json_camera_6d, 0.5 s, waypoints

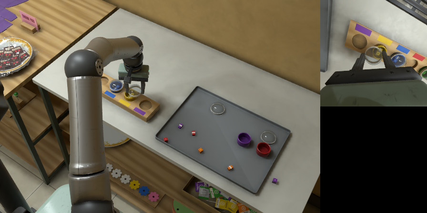R -99 -67 1489, -1 64 77, -100 -8 6, 51. Base. Camera 1181, 1 -64 -77
{"arm": {"position": [-0.099, -0.067, 1.489], "rotation": [-0.096, 0.763, -0.639, -0.995, -0.077, 0.057], "gripper": 0.051}, "base": [0.000, 0.000, 0.000]}

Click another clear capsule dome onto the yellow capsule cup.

{"arm": {"position": [-0.119, -0.067, 1.497], "rotation": [-0.095, 0.764, -0.638, -0.995, -0.078, 0.055], "gripper": 0.047}, "base": [0.000, 0.000, 0.000]}
